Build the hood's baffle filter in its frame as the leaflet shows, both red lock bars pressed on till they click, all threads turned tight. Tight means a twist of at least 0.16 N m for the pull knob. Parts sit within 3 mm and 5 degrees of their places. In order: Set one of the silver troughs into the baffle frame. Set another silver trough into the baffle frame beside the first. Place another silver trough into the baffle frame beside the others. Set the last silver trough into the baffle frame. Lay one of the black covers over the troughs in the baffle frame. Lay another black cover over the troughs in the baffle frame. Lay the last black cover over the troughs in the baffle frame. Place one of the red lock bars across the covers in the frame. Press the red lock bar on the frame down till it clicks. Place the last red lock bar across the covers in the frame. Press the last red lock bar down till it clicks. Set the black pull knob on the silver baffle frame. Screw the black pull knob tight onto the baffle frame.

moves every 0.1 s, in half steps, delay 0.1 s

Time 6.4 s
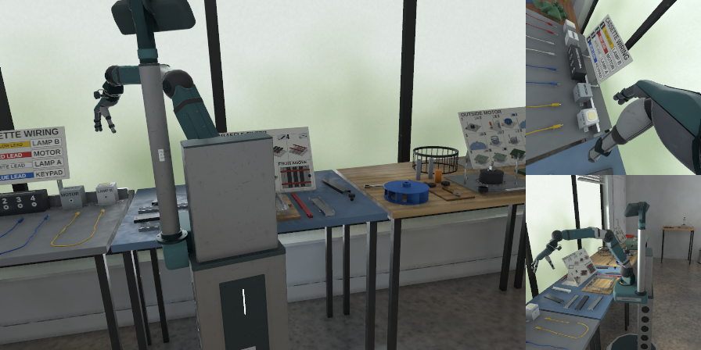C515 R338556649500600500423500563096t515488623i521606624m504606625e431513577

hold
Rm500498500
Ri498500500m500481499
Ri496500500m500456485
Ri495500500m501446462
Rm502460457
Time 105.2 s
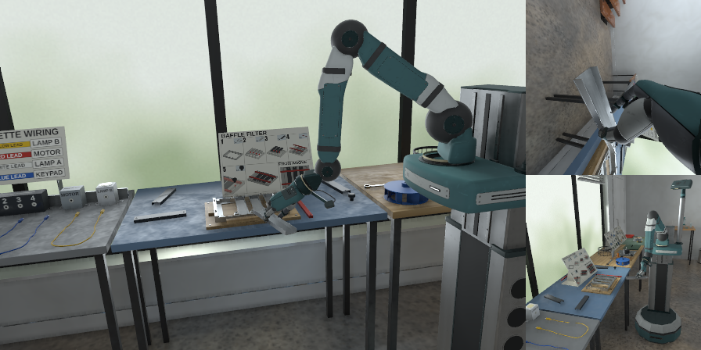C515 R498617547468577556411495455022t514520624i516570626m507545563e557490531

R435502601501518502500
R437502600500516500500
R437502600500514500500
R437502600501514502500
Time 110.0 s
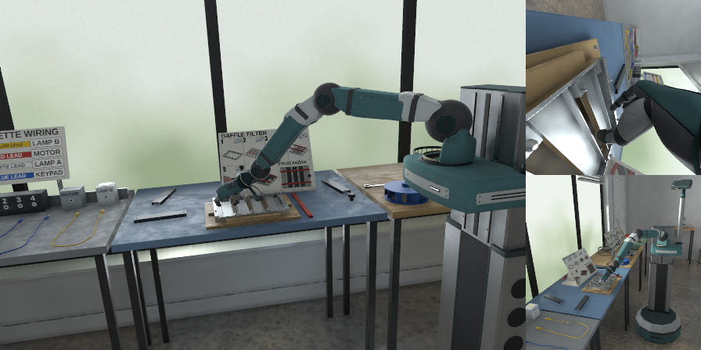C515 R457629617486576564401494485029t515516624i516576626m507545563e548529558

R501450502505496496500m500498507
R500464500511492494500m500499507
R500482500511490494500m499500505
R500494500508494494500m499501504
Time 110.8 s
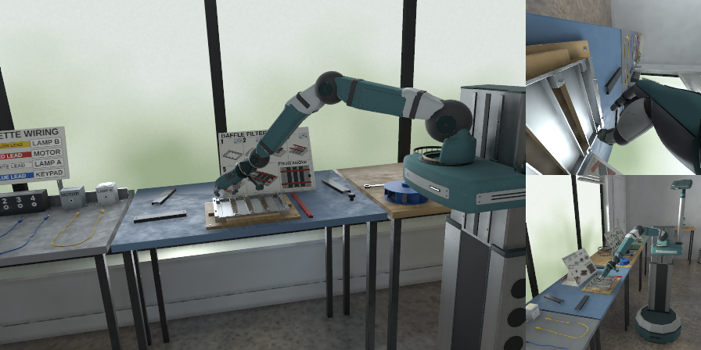C515 R457620617485572568402500478028t515517624i515577626m506543574e550521557

R500500500
B504500498
B513500495
B523500490
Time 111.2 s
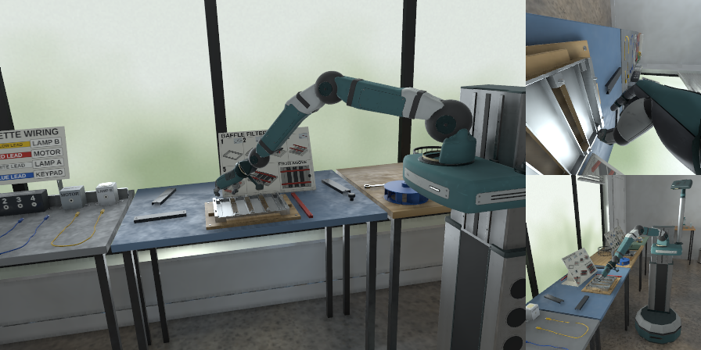C515 R456619617485572568402500479028t515517624i515577626m506543574e548521557

B532500486
B540499482
B549499479
R500502503 B556499477
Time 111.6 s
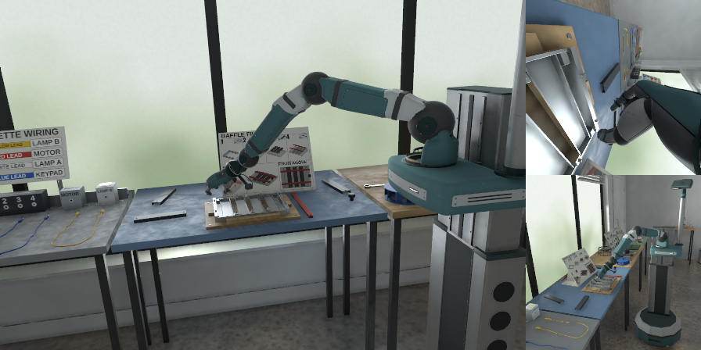C515 R445619624488572569401500483028t515517624i515577626m506543574e534521559

B562499476
B567498473
B570498471
B573498471
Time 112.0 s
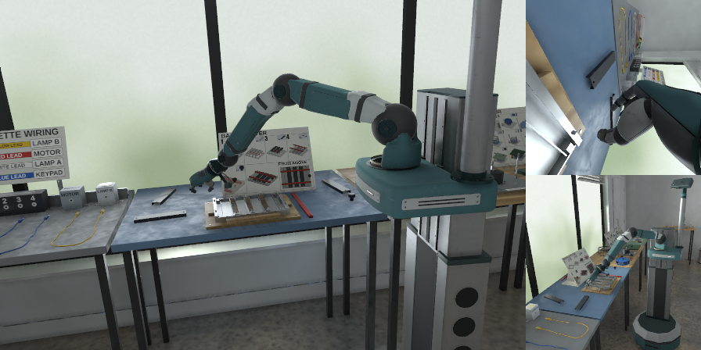C515 R427620635494572569400500491028t515517624i515577626m506543574e511521563

B574498471
B574498471
B572498471
B570498472
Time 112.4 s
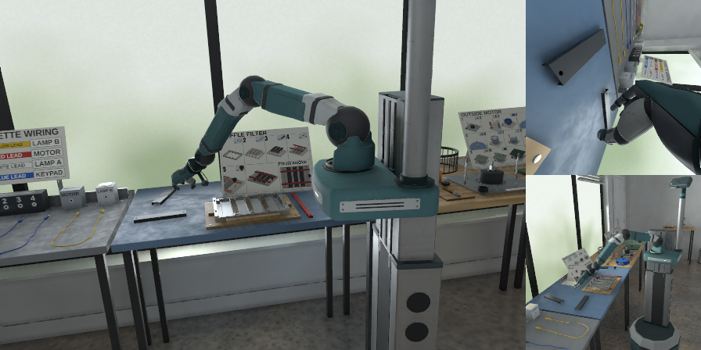C515 R407620648500572570400500499028t515517624i515577626m506543574e485521570

B566498474
B560498477
B554499479
B547499482
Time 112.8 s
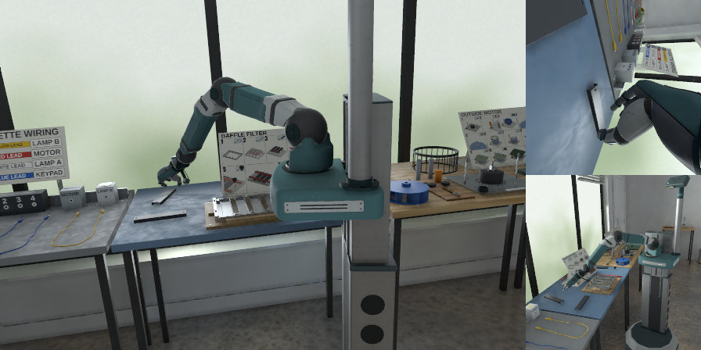C515 R392620661505572569400500507028t515517624i515577626m506543574e465521577

R500498497 B539499485
B530499488
B520500493
B510500497
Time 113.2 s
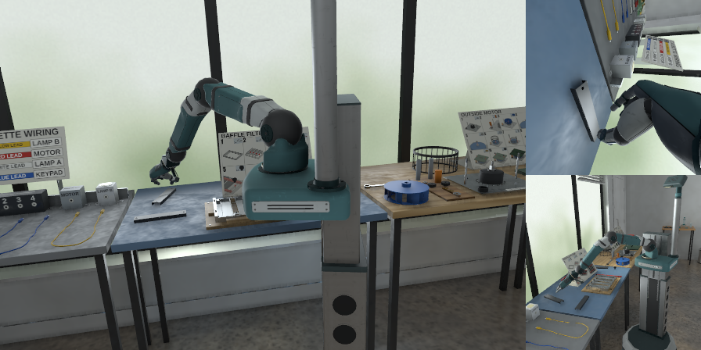C515 R384620667507572569401500510028t515517624i515577626m506543574e454521581

hold
R503498500
hold
hold
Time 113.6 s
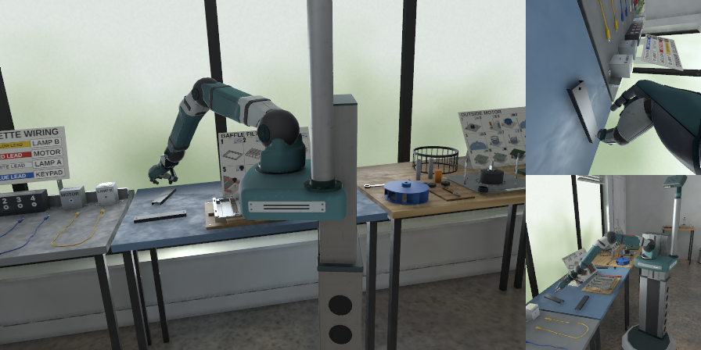C515 R384620668507572569401500510028t515517624i515577626m506543574e453521581

hold
hold
R492498519500502500500t500493500i500507499
R484500541
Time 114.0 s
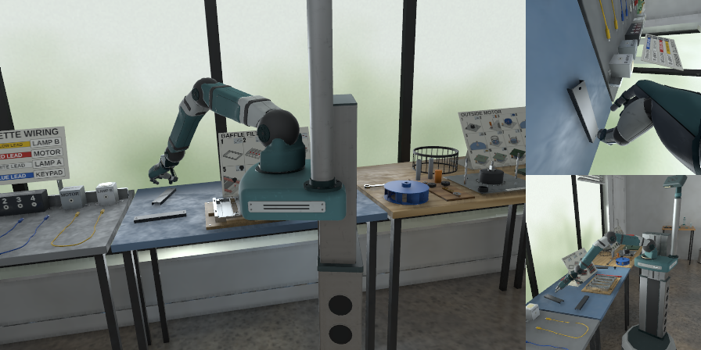C515 R384620669507572569401500510030t515516624i515578626m506544574e453522582

R478508556497504500500i500505500
R477518557497504500500
R484526538498504501500
R494530515
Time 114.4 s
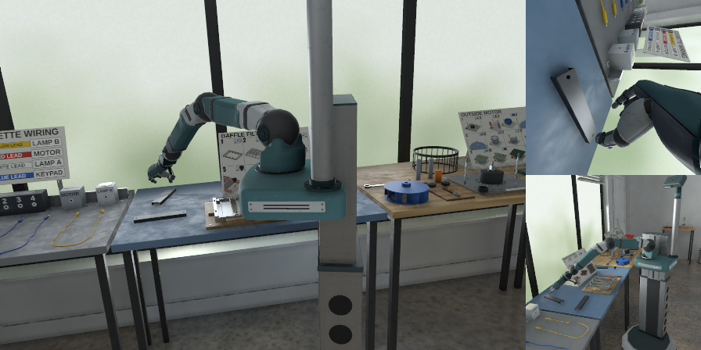C515 R380623679509573567401501513038t515511624i515583626m506544574e453536585

R500520503
R500508500
hold
hold
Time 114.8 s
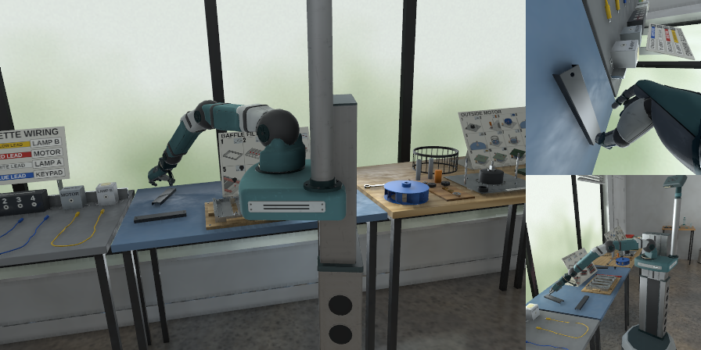C515 R380626680509573568401500513038t515510624i515583626m506544574e452539585

hold
hold
R500518500
R498536501
R498548501
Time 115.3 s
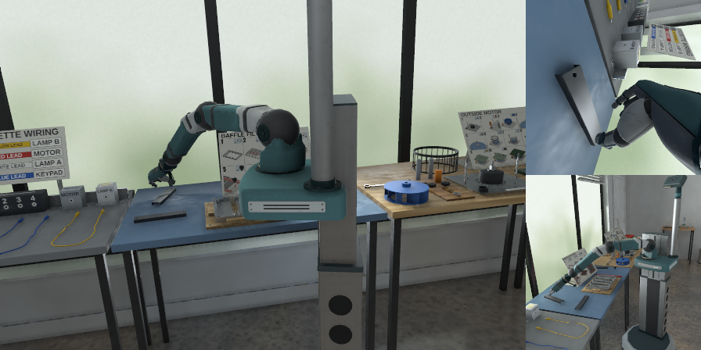C515 R380628680509573568401500513038t515510624i515583626m506544574e452540585

R497546500
R499540498
R499530498
R500518500
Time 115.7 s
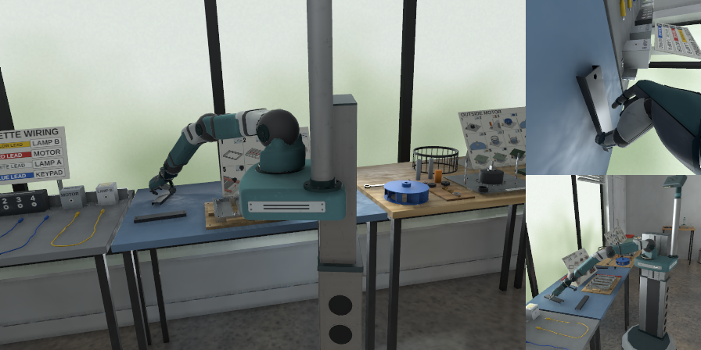C515 R379637680509573568401500513038t515510624i515583626m506544574e452552585

hold
hold
hold
Rt500506500i500495500
hold
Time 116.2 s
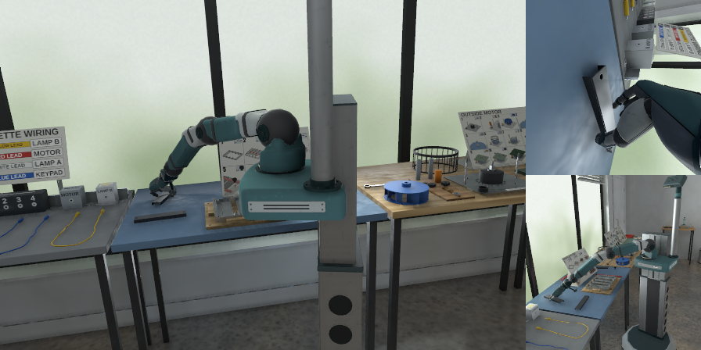C515 R379638680509573568401500513037t515512624i515582626m506544574e453553585

Ri500495500
Rt500504500i500495500
Ri500495500
Rt500503500i500495500
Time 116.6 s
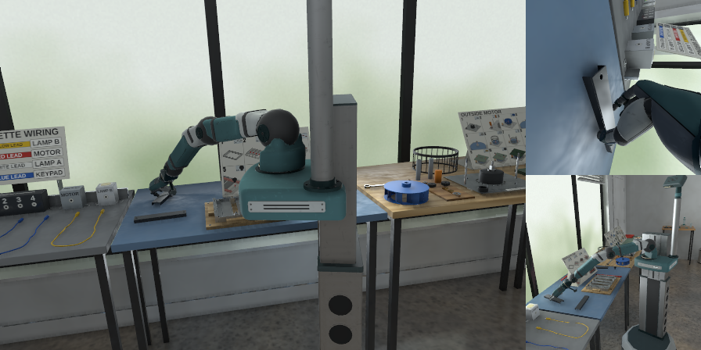C515 R379638680509573568401500513027t515517624i515576626m506544574e453553585

Rt500503500i500494500
Rt500504500i500494500
Rt500504500i500497500
Rt500503500i500496499
Rt501507499i501491498m500500498
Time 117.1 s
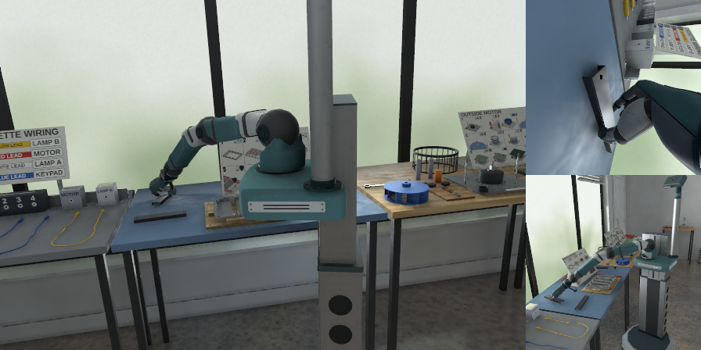C515 R379638680509573568401500513023t515520624i515571626m506544574e453553585

Rt501512498i502486497m501500497
R500490500t501513498i501487497m501500497
R500474500t501514498i501486497m500500497
R500452500t501514497m500500497
R500434500m500500497
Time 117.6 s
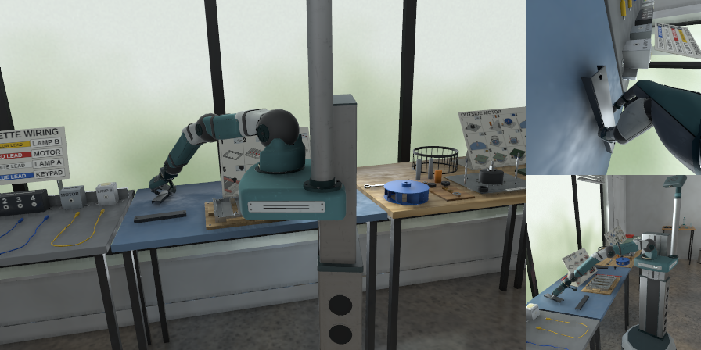C515 R379633680509573568401500513022t515520625i515570626m506544569e452547585

R500428500
R500432500497502500500m500500497
R500450500494504499500
R501472502493504501500m500500497
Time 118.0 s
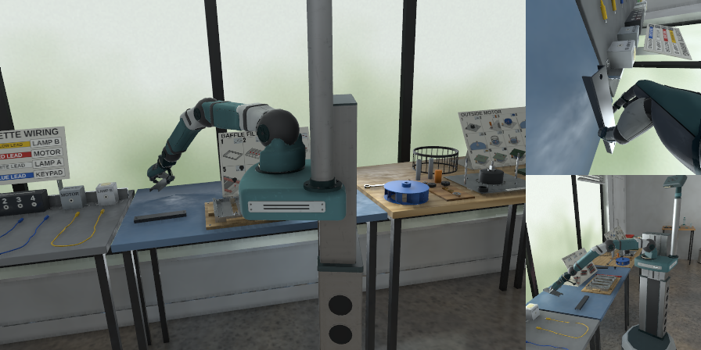C515 R379620680509574567401500514022t515521624i515570626m507544566e453535585

R501492502493504501500
hold
Rm500501498
hold
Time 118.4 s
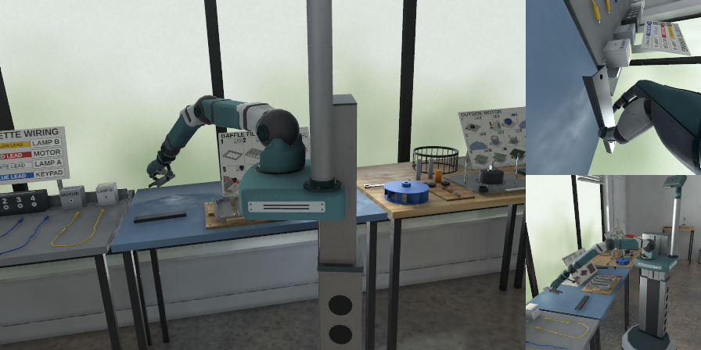C515 R379619680511576564401500516022t515521624i515570626m507544564e453535585

hold
B498500501
B494500503
B486500505
B478500508
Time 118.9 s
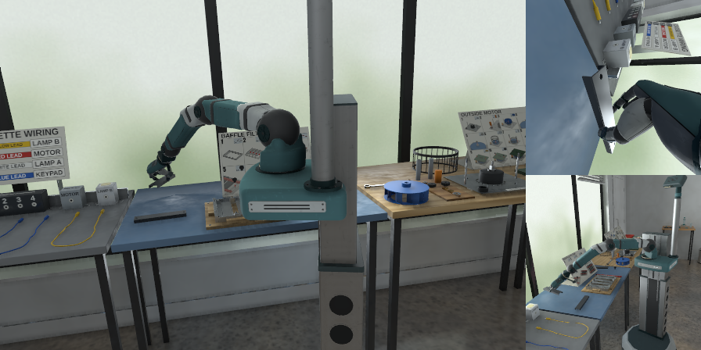C515 R379620679510576564401500516022t515521624i515570626m507545563e454535585

B470500511
B463499515
B456499517
B450499518
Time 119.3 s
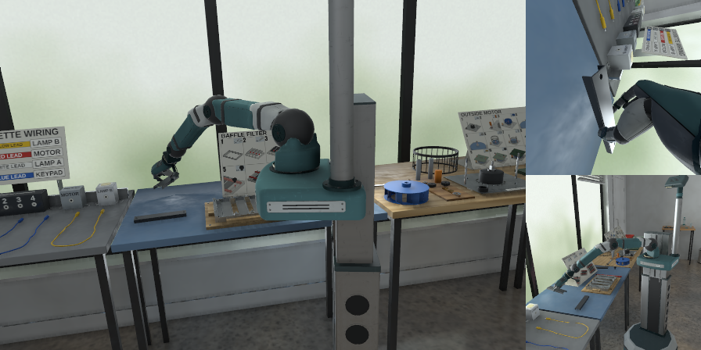C515 R387620672508576564401500512022t515521624i515570626m507545563e466535579

B444499519
R499498498 B439499522
B434499524
Rt500513498 B431498525
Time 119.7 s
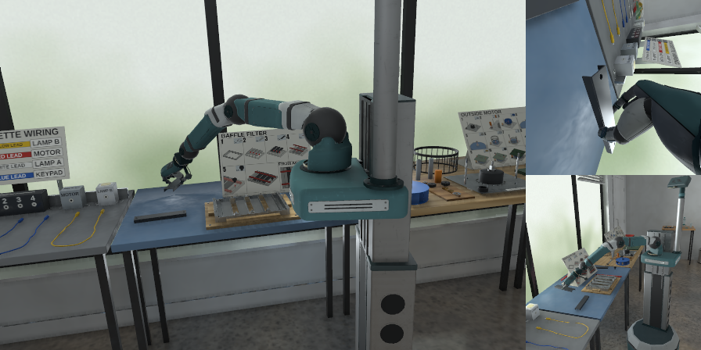C515 R402619661504576565400500506022t515521624i515570626m507545563e487535573

B428498527
B426498527
B424498526
B423498527
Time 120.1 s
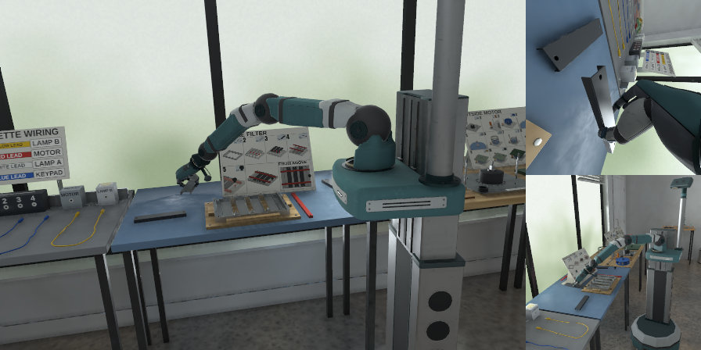C515 R420619648499576565400500498022t515520624i515570626m507545563e513535566

B423498527
B425498528
B427498527
B430498525
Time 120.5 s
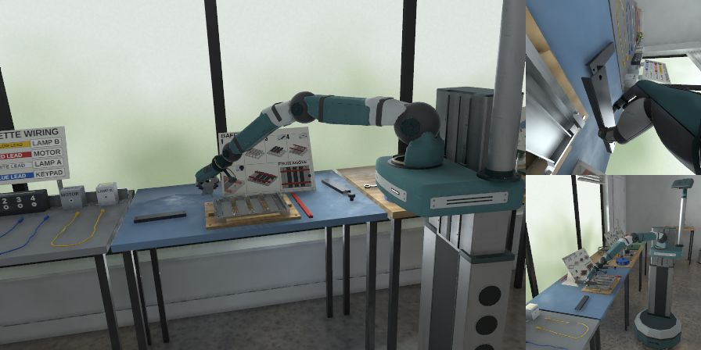C515 R441619635494576565400500490022t515520624i515570626m507545563e540535562

B433498524
B437499522
B442499520
B448499519
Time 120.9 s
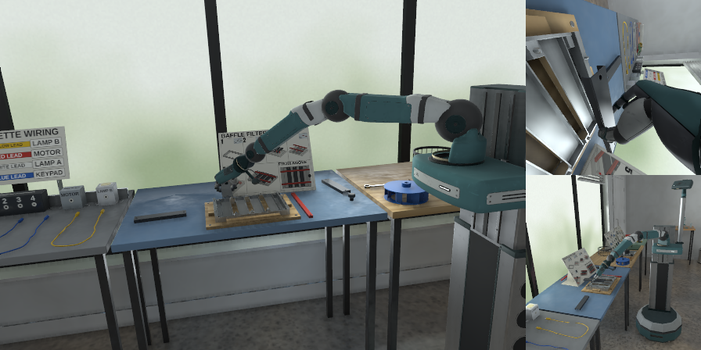C515 R458619627490576564401500484022t515520624i515570626m507545563e558535560

B454499518
R500500500 B460499514
B467500511
B475500508
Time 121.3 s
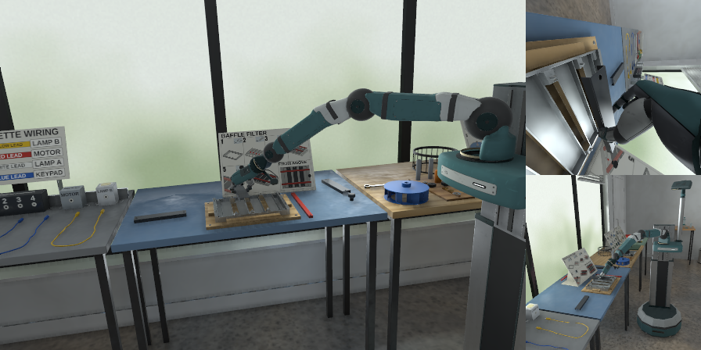C515 R474619621486576563402500479022t515520624i515570626m507545563e578535559

R498502501 B483500506
R497502500 B491500505
hold
hold
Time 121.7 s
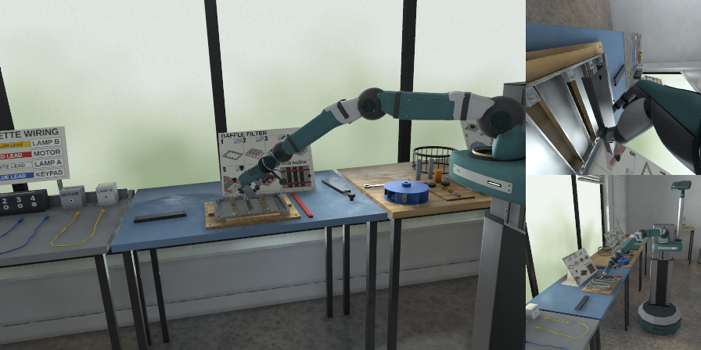C515 R479619620486576563402500478022t515520624i515570626m507545563e582535559

Rt500514497
hold
hold
R525500506500502500500
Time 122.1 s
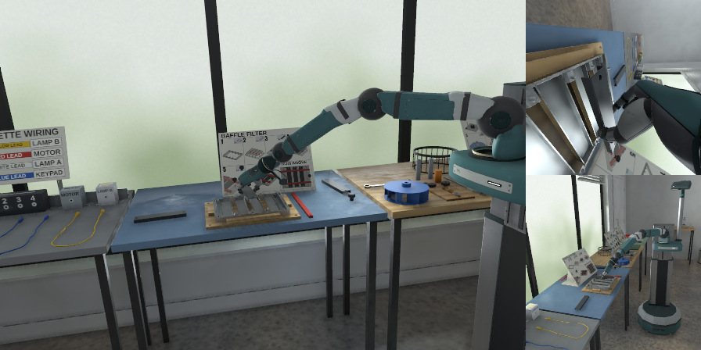C515 R478619620486576563403500478022t515520624i515570626m507545563e582535559

R550502511500504500500
R569508516500508500500
R572522516500508500500
R548536512
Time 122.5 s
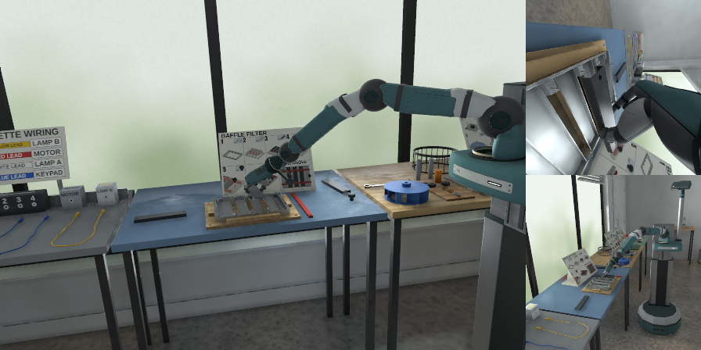C515 R487620621487576564402500480022t514520624i515570626m507545563e584528561

R521540507499502498500
R504528502
hold
hold
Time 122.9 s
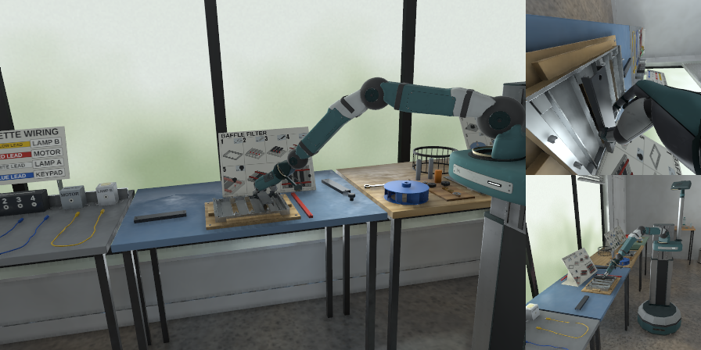C515 R493627623489576564401500483022t514520624i515570626m507545563e585528562

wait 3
R500500500
R501500502
hold
hold
R500500500
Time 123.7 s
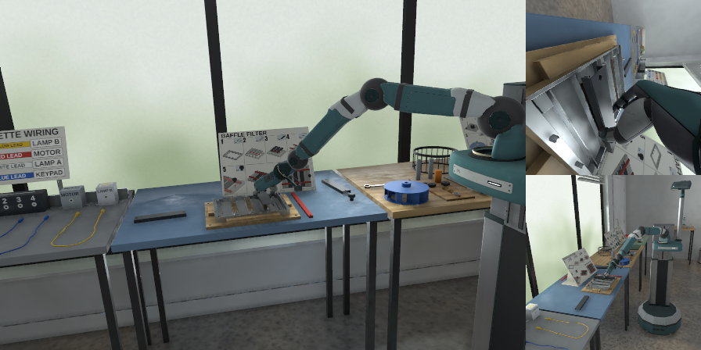C515 R493627623489576564401500483022t514520624i515570626m507545563e585528563

hold
R502502499500502503500
R502506499498504504500
R500508497497504505500
R500512497
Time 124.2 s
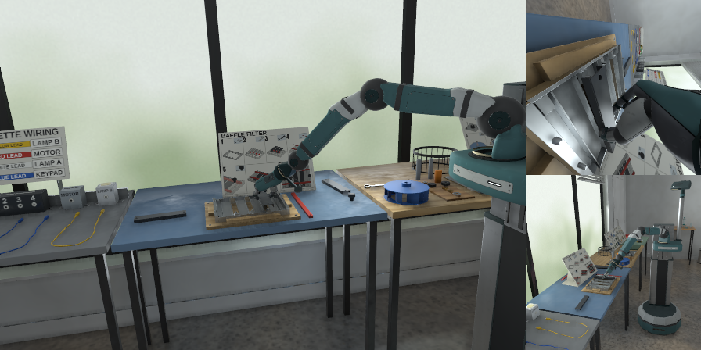C515 R493628623489577563401498485022t514520624i515570626m507545563e585529563

R502510499
R501508502
R500504503
R498504501
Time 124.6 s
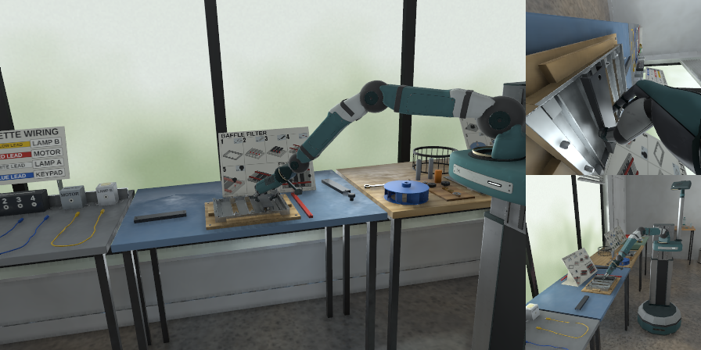C515 R493630623488577563401497485022t514520624i515570626m507545563e585531563

R498504501
R500506500
R501508502
R502508499
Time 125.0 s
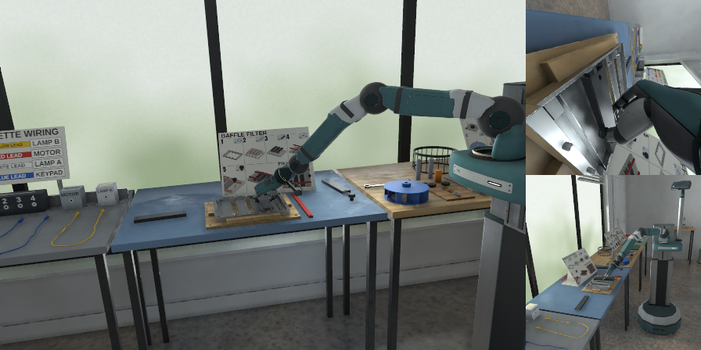C515 R493631623488577563401497485022t514520624i515570626m507545563e585532563

R502506499
hold
hold
Rt501507499i501493499
R503498500t501500500i500499500
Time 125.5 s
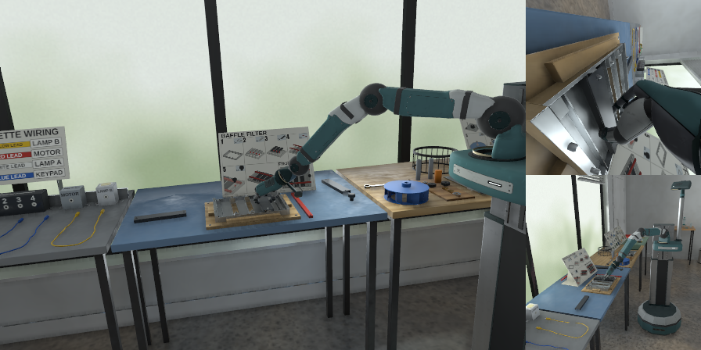C515 R493632623488577563401497485022t514520624i515570626m507545563e585532563

Rt500498500i500502500
R503496500t500496500i500504500
R500482500t500494500i500506500m500499503
R502462499t500497500i500506499m500499507
